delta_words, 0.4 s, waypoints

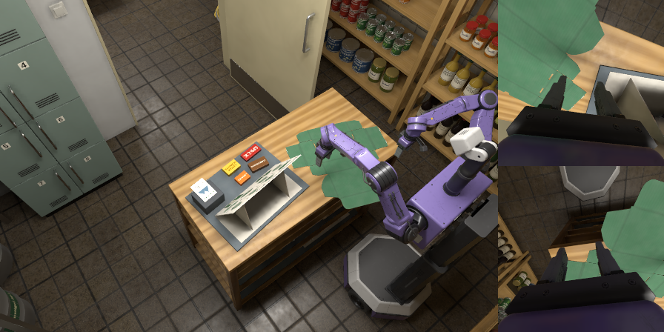R 725 1575 1065, 0 100 0, -79 0 -61, 54. L 326 1547 1001, 0 100 0, -73 0 -68, 54. Base. Camera 2583, -2 85 53, 100 2 0

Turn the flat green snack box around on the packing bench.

R left 60 down 66 away 18 cw 2 close 54 L left 8 down 94 near 12 ccw 12 close 53
